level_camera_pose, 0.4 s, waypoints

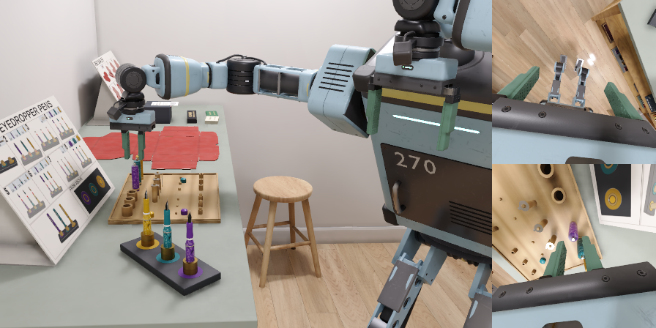R -294 415 1279, 0 100 0, -99 0 11, 28. L 259 200 757, 0 100 0, -71 0 71, 110. Base. Camera 526, 1 32 95, 100 -2 0
R427604570500600500401500511028 L565550439500600500429500571110 B500500500

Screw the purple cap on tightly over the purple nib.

R427616569499600499401500511028
